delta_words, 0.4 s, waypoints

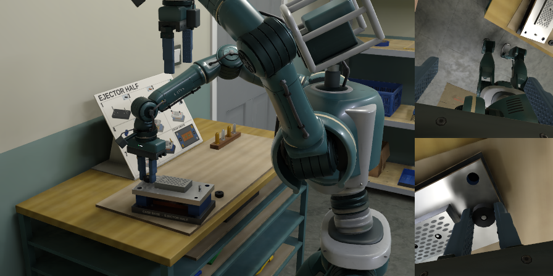R -177 612 1371, 0 100 1, -83 0 55, 27. L -63 217 1094, 0 100 0, 27 0 96, 110. Base. Camera 713, 0 34 94, 100 0 0

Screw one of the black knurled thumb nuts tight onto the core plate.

R down 1 near 1 ccw 4 open 15 L right 0 B500500500
